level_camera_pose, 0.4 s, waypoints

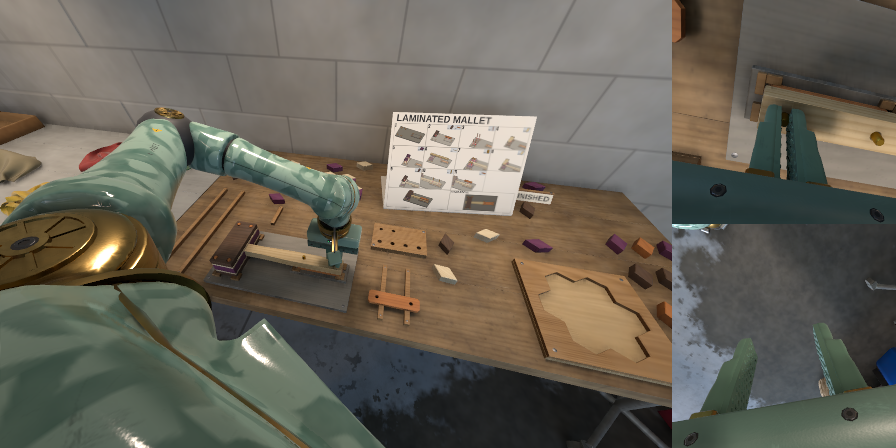R 518 407 -125, 0 100 0, 67 0 74, 48. L -3 489 344, 0 100 1, -98 0 22, 7. Base. Camera 554, 0 72 69, 100 0 0
R630602219500600500567500574048 L499622336500600501402500522007 B500500500

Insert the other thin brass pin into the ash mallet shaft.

L499623336500600501402500522020
